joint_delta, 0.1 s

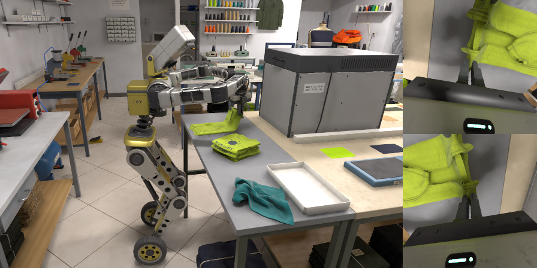R joints 99 18 -90 79 96 -87 -45, 507 -34 967, 8 9 -99, 96 27 10, 6. L joints 99 28 -89 94 93 -90 -8, 475 81 967, 12 -4 -99, -96 -27 -10, 8. Torso joints 353. Base. Camera 153 -1543 1457, 8 92 -38, 100 -8 2

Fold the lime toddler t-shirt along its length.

R511529504561500502533498 L517506501539509497534499 B500500500
